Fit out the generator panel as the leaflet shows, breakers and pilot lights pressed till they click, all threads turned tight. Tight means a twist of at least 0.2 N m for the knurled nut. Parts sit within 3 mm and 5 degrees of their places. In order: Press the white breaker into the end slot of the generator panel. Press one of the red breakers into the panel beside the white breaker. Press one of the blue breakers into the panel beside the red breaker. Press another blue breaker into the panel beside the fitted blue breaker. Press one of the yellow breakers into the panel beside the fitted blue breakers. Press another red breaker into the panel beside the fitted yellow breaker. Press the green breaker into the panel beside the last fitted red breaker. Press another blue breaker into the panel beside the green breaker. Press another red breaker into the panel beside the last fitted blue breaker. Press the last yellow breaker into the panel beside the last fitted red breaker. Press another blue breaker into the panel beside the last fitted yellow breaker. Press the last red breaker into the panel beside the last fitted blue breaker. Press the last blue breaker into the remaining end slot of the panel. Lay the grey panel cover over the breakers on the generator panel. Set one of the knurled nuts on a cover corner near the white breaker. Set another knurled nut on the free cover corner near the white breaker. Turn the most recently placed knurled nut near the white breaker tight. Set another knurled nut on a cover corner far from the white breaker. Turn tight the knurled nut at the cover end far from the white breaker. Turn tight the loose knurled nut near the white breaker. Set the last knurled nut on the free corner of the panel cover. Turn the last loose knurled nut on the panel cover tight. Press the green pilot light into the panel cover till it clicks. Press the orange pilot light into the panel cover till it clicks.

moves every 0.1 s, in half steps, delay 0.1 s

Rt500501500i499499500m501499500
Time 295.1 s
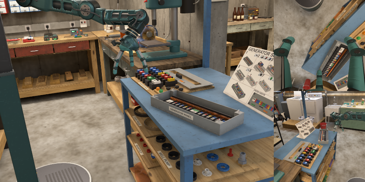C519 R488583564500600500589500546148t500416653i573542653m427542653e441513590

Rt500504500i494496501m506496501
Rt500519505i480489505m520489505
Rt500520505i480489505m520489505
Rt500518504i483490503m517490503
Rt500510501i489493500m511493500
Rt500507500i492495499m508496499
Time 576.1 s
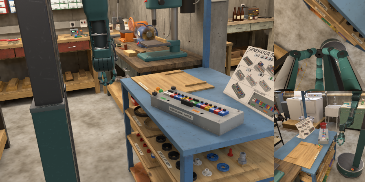C519 R458610597501600508542507410020t500482652i516509652m483510652e465561511

R606500417t500515493i481490490m519488489
R607502415
R607502415
R607502415498502500500
R608500418
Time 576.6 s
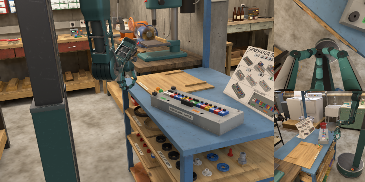C519 R485610575500600509541508409020t500482652i516509652m483510652e467564494

R609500416498502498500
R609500416498502498500
R606502417
R608502418498502498500
R611500416
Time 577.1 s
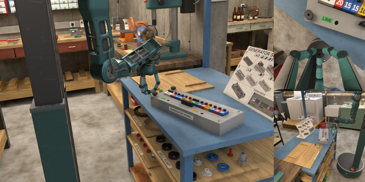C519 R513610553501600509539508408020t500482652i516509652m483510652e468564492

R611500416498502500500
R610500418498502500500
R611502416
R611500414
R611500416498502500500
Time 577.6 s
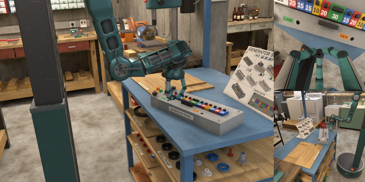C519 R541610531501600510538509408020t500482652i516509652m483510652e484561494

R611500416
R609500416
R607500415498502498500
R602504419
R588516432
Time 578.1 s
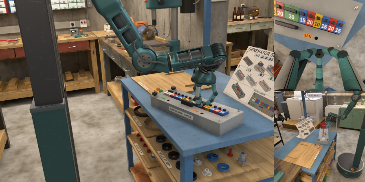C519 R569611510501600510537509407020t500482652i516509652m483510652e509552489

R567528447
R538536470
R515534487
R502522498
hold
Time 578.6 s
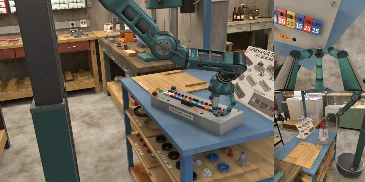C519 R578618502501600509537508407020t500482652i516509652m483510652e522542485

hold
hold
R500508502
R500516502498500500500
R500518502
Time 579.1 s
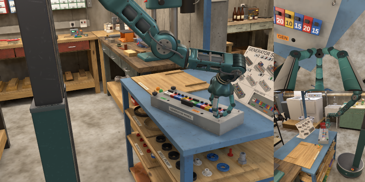C519 R578620502501600508537507407020t500482652i516509652m483510652e522542485

R498516500
R500514500
R500512500
hold
Ri480489489m519488489
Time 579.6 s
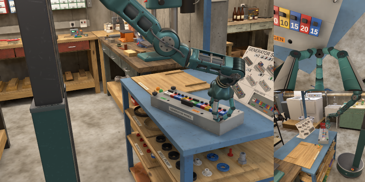C519 R579623502502600508537507407020t500482652i516509652m484509652e524540485

hold
hold
R498504500502518502500
R498504500502538500500
R498504500500570500500
R498504502498596500500
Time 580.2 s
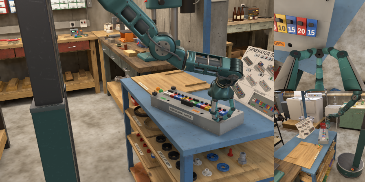C519 R579623502504600507512507401020t500482652i516509652m484509652e516547485

R496504502500610500500
R496504500502612500500
R498504500502610500500
R498502500500606500500
R496502500498598498500
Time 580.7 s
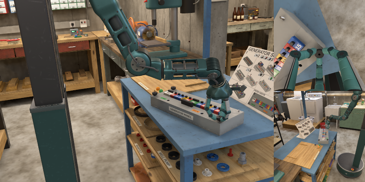C519 R579623502507600501425506434020t500482652i516509652m484509652e496558489

R496504500500590498500
R498502500500562498500
R498502500500528498500
R498502500500508500500
Rm518488489
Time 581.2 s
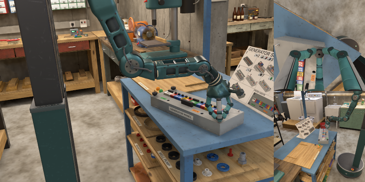C519 R579623502508600498404508473020t500482652i516509652m484509652e492559492

hold
Rt500514493i483490490m517489490
R498502500500494502500t500506497i492496496m508495496
R500502500500484504500t500499500i500500501m500500501
R500502500498466508500i501500500m499501500
R500502500495446514500t500499500i501501500m499501500
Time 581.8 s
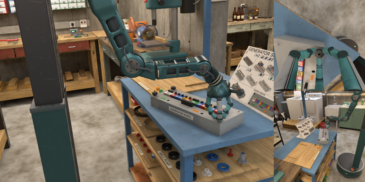C519 R579623502506600498406505466023t500480652i517510653m483510652e494559491

R502502500493422518500t500499499i502501499m498501499
R502502500491402518500t500497500i503502500m497502500
R502500502489390513500i503502500
R502498502487386511500t500498500i502501500
R502496502490386507500i501501500
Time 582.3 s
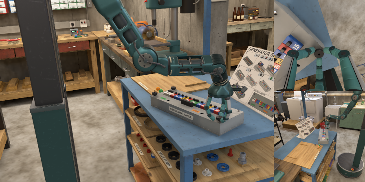C519 R578624502497599490459489409031t500476652i520512652m480512652e510551490

R502498502496386502500i501501500
R500500500500388500500m499501500
R498498498500388500500
R498498500500388500500
R498500500500388500500
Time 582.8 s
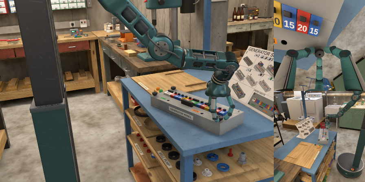C519 R578623502509599488556485419033t500475652i522512652m478512652e521542492

R500500500500388502500
R500498500500386502500
R500498500500386500500
R500500500500386500500
R498500498498386500500
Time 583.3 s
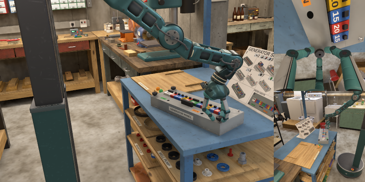C519 R578623502515599501599485505033t500475652i522512652m478513652e528536496

R500498500498388500500
R500500500500388500500
R502500500500388500500
R500502498498386500500
R500500500498386500500
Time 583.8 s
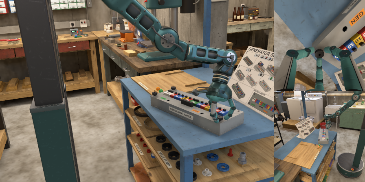C519 R578623502507599513547485587033t500475652i522512652m478513652e521542499

R500500502500388500500
R500500502500388500500
R500502500500386498500
R500500500500386498500
R500500500500388500500
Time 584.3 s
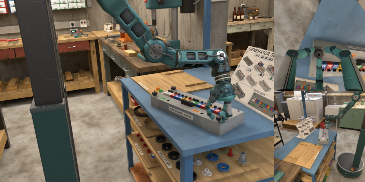C519 R578623502493599512450486586033t500475652i522512652m478513652e510551498

R502500500500388500500
R500502500500394498500
R500500500502404498500
R500500500500434498500
R502498500500470498500
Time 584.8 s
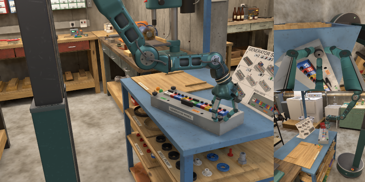C519 R579623502486599502402486512033t500475652i522512652m478513652e505554495

hold
hold
hold
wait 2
R498502500
hold
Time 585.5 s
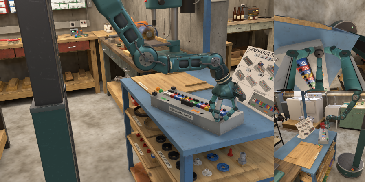C519 R579623502486599501401486505033t500475652i522512652m478513652e504554494

R498500500
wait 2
Rt500503500i497498500m503498500
R500502500500504502500t500504500i496498500m504498500
R500502500500510500500t500504500i496498500m504498500
R500500500500516500500t500499500i496497500m504498500
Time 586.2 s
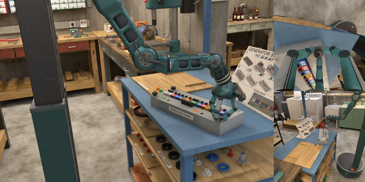C519 R578623502486599501401486507028t500477652i519511652m481511652e504554494

R498500498500534500500i496497500m504498500
R498500498500554500500i496497500m504498500
R498500500500580500500i495497500m499500500
R500500500500600502500t500504499i496498498m505497498
R502500498500612500500t500512496i488493493m514492493
